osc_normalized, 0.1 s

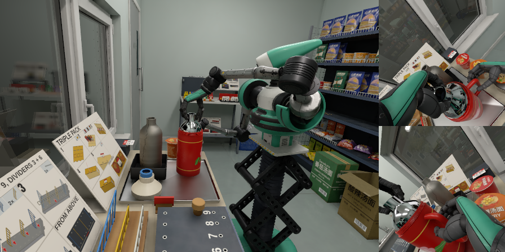R 466 -46 159, 12 98 -13, 99 -12 0, 27, tips 15 26 125, 21 67 125, 4 68 125, -13 68 122, -27 70 109. L 475 45 285, 0 1 -100, -93 37 0, 33, tips 16 -24 124, 21 -72 126, 3 -72 126, -13 -65 122, -28 -67 110. Base. Camera 702 979 519, -22 -93 -28, -98 21 6

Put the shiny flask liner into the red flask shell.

[0.000, 0.000, 0.000, 0.000, 0.000, 0.000, 0.44, 0.000, 0.000, 0.000, 0.000, 0.000, 0.000, 0.000, 0.000, 0.000, 0.000, 0.000, 0.000, 0.000, 0.000, 0.000, 0.000, 0.000, -0.045, 0.000, 0.000, 0.000, 0.62, -0.006, 0.025, 0.016, 0.001, -0.016, 0.009, -0.003, -0.008, 0.005, 0.000, 0.000, 0.000, 0.000, 0.000, 0.000, 0.000, 0.000, 0.000]
